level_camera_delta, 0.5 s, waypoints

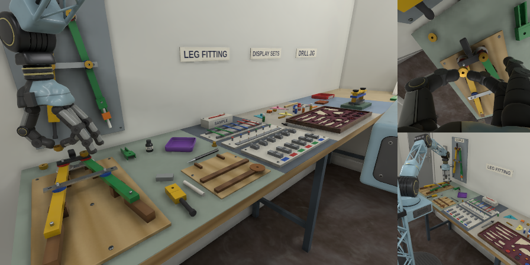R -390 202 517, -1 100 0, 99 1 14, 14, tips 0 -21 158, 30 96 176, 0 17 160, -30 95 177. Camera 297, -1 33 95, 100 4 0

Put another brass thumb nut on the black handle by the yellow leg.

R501519500499500499486t500505497i500500500m500492496r500500500
